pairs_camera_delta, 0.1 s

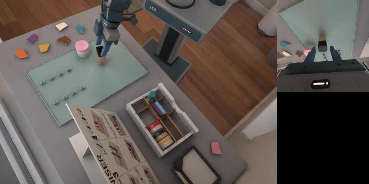R -145 -174 763, -38 51 77, 41 84 -36, 50. Camera 721, 14 -45 -88

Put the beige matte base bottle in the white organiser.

position x=-5 y=+9 z=+15 rotation rx=-0.1 ry=+0.1 rz=-0.2
